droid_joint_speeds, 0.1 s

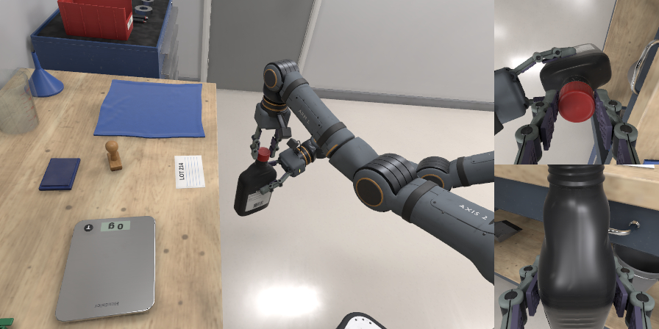R joints 37 -8 45 65 -63 -88, 664 60 843, 32 88 -35, 94 -34 0, 57. L joints 69 -15 37 -6 -106 160, 665 71 970, 0 1 -100, 54 84 1, 38. Torso joints 691. Camera 322 671 1537, 40 -62 -67, -76 -64 14

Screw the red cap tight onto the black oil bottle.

[0.00, 0.00, 0.00, 0.00, 0.00, 0.00, 0.67, -0.02, 0.00, -0.01, 0.00, 0.03, 0.00, 0.70, 0.000]
